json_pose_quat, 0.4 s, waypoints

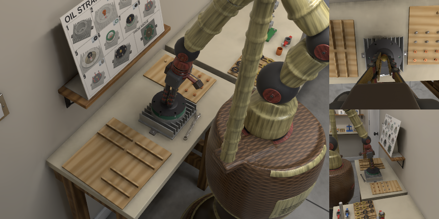R 325 199 105, 17 9 -98, 46 -89 0, 19. Camera -601 755 1329, 56 -32 -77, -47 -88 3
{"arm": {"position": [0.325, 0.199, 0.105], "rotation": [0.023, -0.967, -0.237, -0.094], "gripper": 0.019}}

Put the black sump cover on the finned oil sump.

{"arm": {"position": [0.324, 0.200, 0.100], "gripper": 0.013}}
